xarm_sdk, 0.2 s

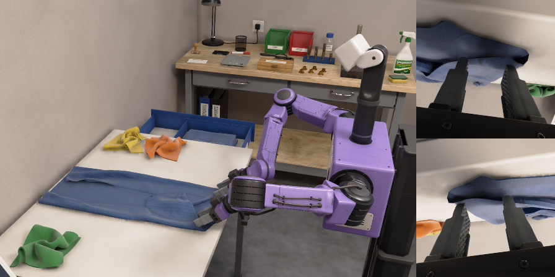R 522 -106 173, 79 -5 -61, 2 100 -5, 41. L 542 88 173, 79 3 -61, 1 100 5, 41. Base. Camera 189 1323 1159, 23 -86 -46, -96 -27 2
right.set_servo_cartesian([521.8, -105.9, 173.4, -174.9, 52.2, -176.9])
right.set_gripper_position(371)
left.set_servo_cartesian([542.2, 87.8, 172.7, 174.9, 51.9, 175.5])
left.set_gripper_position(370)
base.move(0.0, 0.0, 0.0)

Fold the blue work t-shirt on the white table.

right.set_servo_cartesian([521.0, -105.2, 165.0, -174.9, 52.1, -176.9])
left.set_servo_cartesian([542.3, 88.0, 164.3, 175.0, 51.9, 175.5])
base.move(-0.1, 0.0, 0.0)
